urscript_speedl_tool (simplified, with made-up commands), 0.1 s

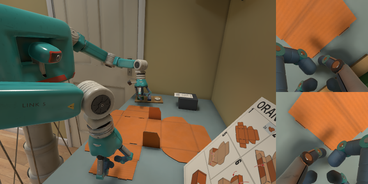R -67 317 317, 11 98 17, 98 -9 -17, 6, tips 0 0 123, 20 0 91, 0 20 91, -20 0 91. L 30 319 857, 4 98 -20, -98 8 17, 6, tips 0 0 123, 19 0 91, 0 -19 91, -19 0 91. Base. Camera 373, 1 30 95, 100 -2 0

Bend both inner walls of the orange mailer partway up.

right: speedl(in_tool([-0.048, -0.042, 0.106, 0.00, 0.00, 0.00]), a=5)
right: rq_move(242)
right: set_thumb([0.000, 0.000, 0.000])
right: set_index([0.000, 0.000, 0.000])
right: set_middle([0.000, 0.000, 0.000])
right: set_ring([0.000, 0.000, 0.000])
left: speedl(in_tool([-0.048, 0.042, 0.114, 0.00, 0.00, 0.00]), a=5)
left: rq_move(242)
left: set_thumb([0.000, 0.000, 0.000])
left: set_index([0.000, 0.000, 0.000])
left: set_middle([0.000, 0.000, 0.000])
left: set_ring([0.000, 0.000, 0.000])
set_base([0.000, 0.000, 0.00])
